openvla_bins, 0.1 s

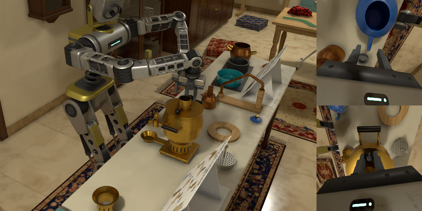R 148 -37 1574, 0 75 66, 96 19 -22, 24. L 129 -73 1969, -6 85 53, -88 -29 37, 48. Base. Camera 1056, 5 -85 -52

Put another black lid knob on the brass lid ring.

128 128 128 128 128 128 1 128 128 128 128 128 128 111 128 128 128
